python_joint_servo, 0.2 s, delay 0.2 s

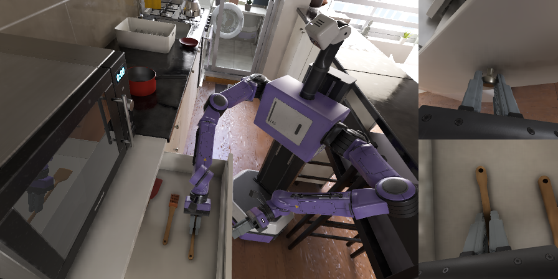R joints 91 3 67 52 92 44 -10, 685 68 18, 40 41 -82, 72 -70 0, 10. L joints 115 47 35 120 -20 55 53, 589 177 63, 89 -21 -40, -45 -49 -75, 21. Torso joints 594. Camera 952 324 856, -52 -50 -69, -76 64 12
right.servo_j([1.580, 0.046, 1.174, 0.906, 1.613, 0.766, -0.167])
right.gripper.move(0.010)
left.servo_j([2.008, 0.818, 0.617, 2.100, -0.357, 0.956, 0.927])
left.gripper.move(0.021)
torso.move(0.594)

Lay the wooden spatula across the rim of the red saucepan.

right.servo_j([1.685, 0.079, 1.196, 0.971, 1.621, 0.850, -0.166])
right.gripper.move(0.000)
left.servo_j([2.011, 0.817, 0.617, 2.105, -0.359, 0.958, 0.923])
left.gripper.move(0.000)
